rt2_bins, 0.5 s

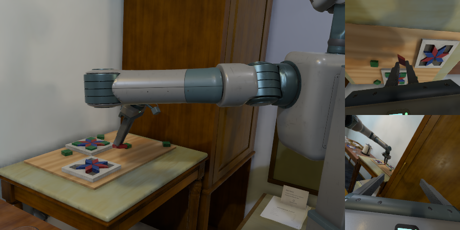R 457 -269 304, 35 93 -7, 88 -30 37, 128. L 507 556 84, 23 32 -92, -80 60 1, 22. Base. Camera -722 766 509, 92 -32 -24, -31 -95 6

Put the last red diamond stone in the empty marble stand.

0 128 128 128 128 128 128 0 87 208 122 129 128 100 255 128 128 128
